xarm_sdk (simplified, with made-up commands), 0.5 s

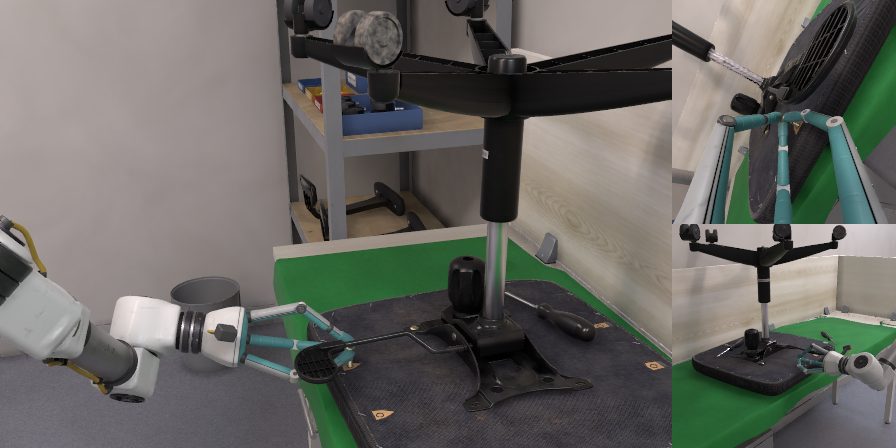R 680 -328 86, 95 -23 -19, -19 4 -98, 3, tips 0 -9 199, 6 3 198, -7 2 199. Base. Camera 411 -1292 626, 25 91 -33, 96 -28 -5
arm.set_servo_cartesian([680.2, -328.0, 86.4, -101.0, -0.2, -103.8])
arm.set_gripper_position(13)
arm.move_thumb(0.0, -9.4, 198.8)
arm.move_index(6.3, 2.6, 198.4)
arm.move_middle(-6.5, 2.4, 198.5)
base.move(0.0, 0.0, 0.0)

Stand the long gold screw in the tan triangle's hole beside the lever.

arm.set_servo_cartesian([680.0, -327.9, 85.7, -101.0, -0.2, -103.8])
arm.set_gripper_position(20)
arm.move_thumb(0.0, -10.4, 198.9)
arm.move_index(7.7, 2.7, 198.8)
arm.move_middle(-7.6, 2.5, 198.7)
base.move(0.1, -0.1, 0.0)
